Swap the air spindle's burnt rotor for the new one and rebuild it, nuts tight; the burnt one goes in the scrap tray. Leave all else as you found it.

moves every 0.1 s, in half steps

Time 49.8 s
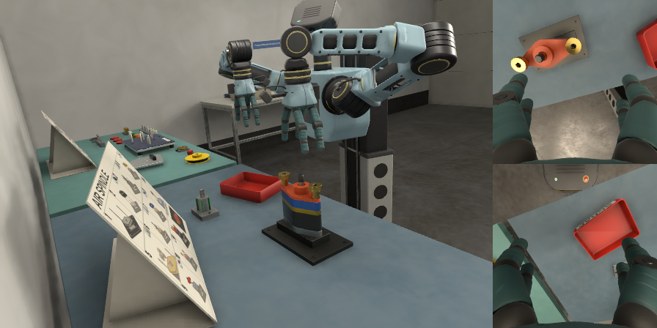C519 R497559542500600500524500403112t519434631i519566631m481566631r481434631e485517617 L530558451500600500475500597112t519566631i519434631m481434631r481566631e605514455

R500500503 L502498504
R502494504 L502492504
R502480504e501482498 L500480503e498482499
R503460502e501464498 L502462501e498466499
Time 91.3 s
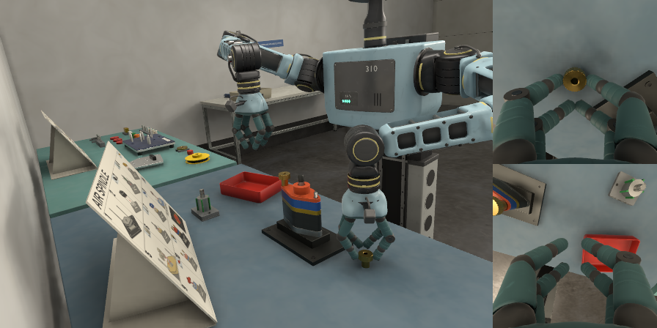C519 R501563478500600500420500560016t519484631i519516631m481516631r481484631e492500554 L553607408500600500402500518026t518521631i519479631m481493627r481508627e628539402

Lt500511500i500490500m500484503r500516503
Lt500507501i500493500m500483504r500517504
Lt500503500i500496500m500485503r500514503
Lm500491502r500509502
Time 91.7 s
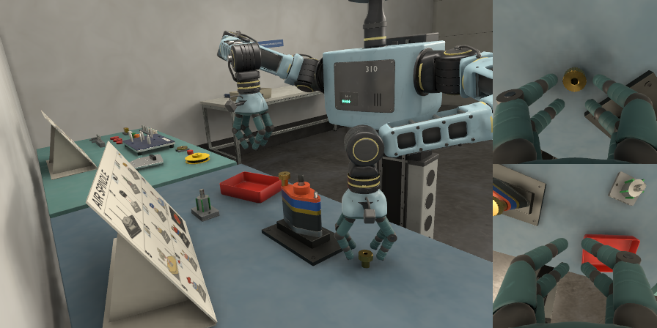C519 R501563478500600500420500560016t519484631i519516631m481516631r481484631e492500554 L553607408500600500402500518043t518530631i519471631m481477630r481524630e628539402

Lm500495501
R502498501 L500496503
R507500490500504500500 L502480501m500498500
R515500476500508500500 L502458501t500506500i500494500m500493500r500507500
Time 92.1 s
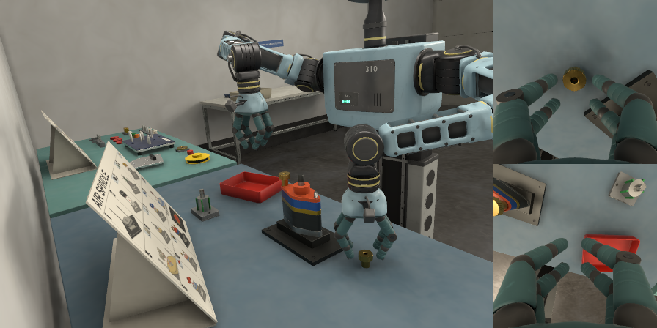C519 R502563478500600500420500560016t519484631i519516631m481516631r481484631e492500553 L553606408500600500402500518042t518529631i519471631m481472631r481528631e628538402

R528502451500514500500 L501426496500490500500t500509500i500491500m500490500r500510500
R541504428497520500500 L501398488500478500500
R551506411497526500500 L501378476500452500500
R555506402497530500500 L502370464500428500500
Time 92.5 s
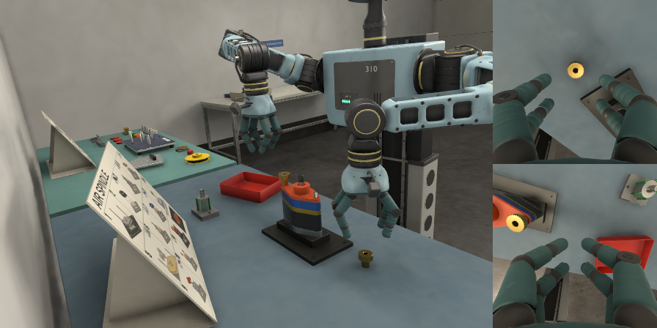C519 R506564469500600500426500567016t519484631i519516631m481516631r481484631e495500542 L553594406500600500401500511057t518537631i519463631m481464631r481537631e630534402

R555506402500530500500e544502396 L502370457500414500500
R553506408498528499500e548504404 L502374457500410500500
R543504425497522500500 L502396464501424498500
R532502447497516500500 L501420476501442498500
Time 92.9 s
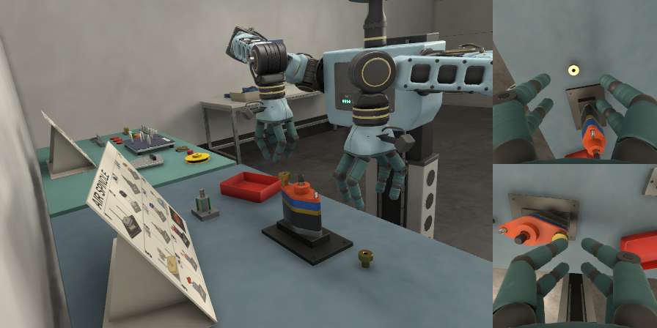C519 R516565451500600501439499579016t519484631i519516631m481516631r481484631e502500526 L553571398499600500409499459059t518538631i519462631m481462631r481538631e629527402

R519500471 L501452488501466498500
R508500489 L500476497498484499500
R504498498497502500500
R502498501
